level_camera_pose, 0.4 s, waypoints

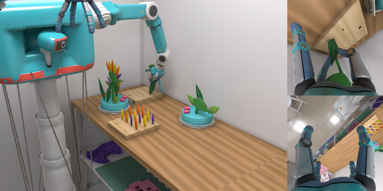R -192 134 909, 0 100 0, 82 0 57, 126, tips 0 -73 123, 72 0 123, 0 72 123, -72 0 123. L 60 609 1762, -27 88 38, -82 0 -57, 13, tips 0 13 123, 92 0 112, 0 -13 123, -96 0 108. Base. Camera 738, 0 37 93, 100 1 0
R452534477500600500582500557126t500500500i500500500m500500500r500500500 L515652690473588538418500443013t500500500i500500500m500500500r500500500 B500500500

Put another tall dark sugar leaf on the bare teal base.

L515655690473589538417500443001t500494500i504500496m500505500r500500501
